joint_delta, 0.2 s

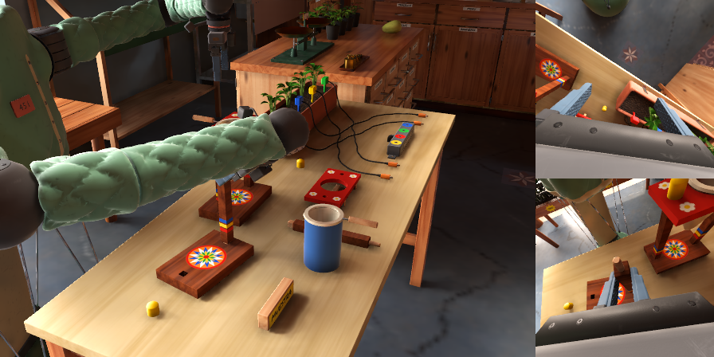R joints 93 49 -96 99 -42 95 -100, 677 -195 194, -64 37 -67, 50 87 0, 21. L joints 98 68 -81 128 102 -101 61, 579 323 281, 0 0 -100, 0 100 0, 110. Torso joints 604. Base. Camera 871 -1168 697, -9 88 -46, 99 10 -1

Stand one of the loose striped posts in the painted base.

R496500500499496498497479
